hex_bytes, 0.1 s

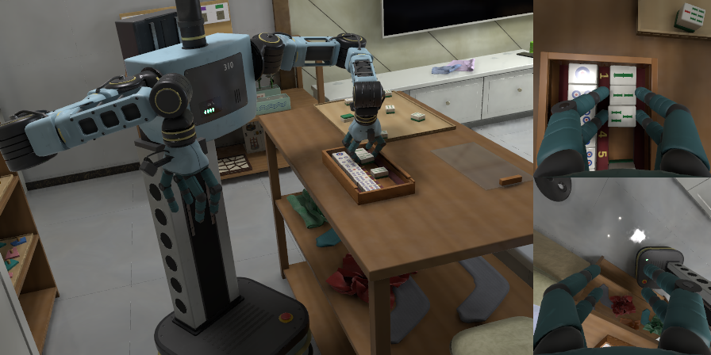R -192 460 891, 1 100 0, -75 0 66, 56, tips 19 -36 131, 19 36 131, -19 36 131, -19 -36 131. L 214 606 1412, -1 91 43, 97 -10 22, 33, tips 18 24 131, 19 -25 131, -19 -26 131, -19 25 131. Base. Camera 648, -5 42 91, 99 11 0

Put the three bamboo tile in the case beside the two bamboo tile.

80080080080080080080280080080080080080080080080080080080080D7F87F98008008007E380080D8008007F38008007E580B8008187FF800800800
